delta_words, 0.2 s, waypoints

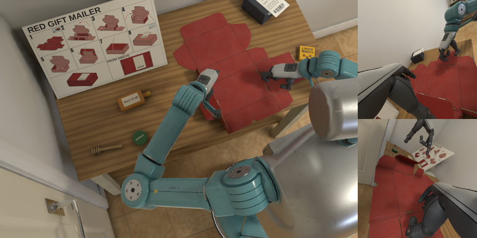R 351 1315 525, -13 99 -10, -93 -9 35, 26, tips 16 18 107, 16 74 107, 6 44 74. L 118 1205 464, 18 98 5, -33 11 -94, 72, tips 15 12 123, 15 -105 123, 6 -44 74. Base. Camera 2139, 1 96 29, 100 -1 0

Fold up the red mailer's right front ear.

R right 13 near 6 tipaway 2 ccw 10 close 5t501501499i500501501m500500501 L right 12 down 3 away 6 tipnear 1 ccw 10 tipright 2 close 1t500500500i500500501m500500500 B500500500
